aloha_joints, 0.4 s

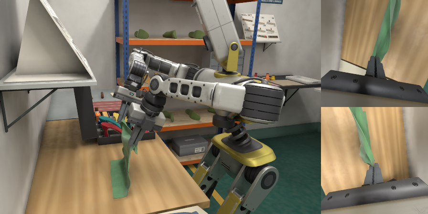R joints 111 45 -100 121 -96 72 -9, 443 -116 174, 40 16 -90, 92 -10 39, 2. L joints 110 42 -100 113 -91 67 -26, 466 97 173, 35 -23 -91, -92 10 -39, 3. Torso joints 342. Base. Camera 710 824 531, -40 -87 -30, -91 41 2
[1.916, 0.738, -1.752, 1.972, -1.588, 1.172, -0.452, 0.02, 1.936, 0.794, -1.744, 2.103, -1.667, 1.249, -0.160, 0.02, 0.342, 0.000, 0.000, 0.000]

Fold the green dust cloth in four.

[1.873, 0.805, -1.842, 2.176, -1.678, 1.123, -0.302, 0.05, 1.877, 0.811, -1.829, 2.287, -1.763, 1.206, 0.024, 0.02, 0.341, 0.000, 0.000, 0.000]
